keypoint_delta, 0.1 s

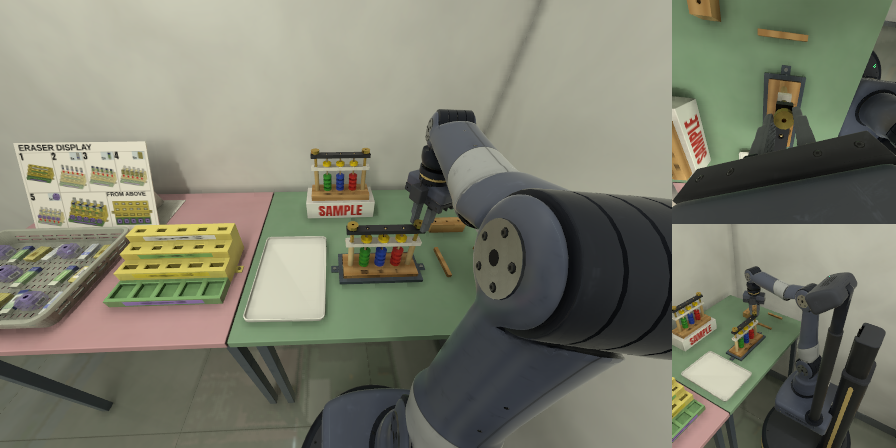R 210 361 428, 0 100 0, 43 0 -90, 27. Base. Camera 539, 0 65 76, 100 0 0

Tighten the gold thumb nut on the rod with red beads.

R500500499521501492478501509 B500500500
